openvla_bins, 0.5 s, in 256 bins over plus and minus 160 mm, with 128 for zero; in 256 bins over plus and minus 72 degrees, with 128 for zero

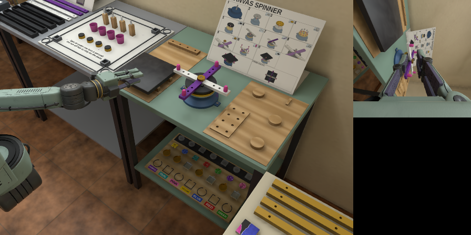R -150 -148 1134, 74 -33 59, 17 -75 -64, 22. Base. Camera 836, -1 -70 -71

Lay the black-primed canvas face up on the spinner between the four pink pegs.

96 141 166 115 111 119 46 128 128 128
